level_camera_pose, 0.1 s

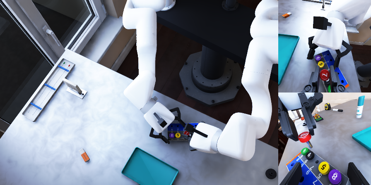R -23 1265 367, 66 38 -64, -74 25 -62, 89. L 33 1189 340, -65 64 41, 45 -11 88, 21. Camera 1307, -13 91 40, 99 14 0
R494816342566538436426525438089 L508797335435564541545489588021

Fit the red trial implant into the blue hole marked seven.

R494816347572538441431525432089 L508797336435564541545489588000
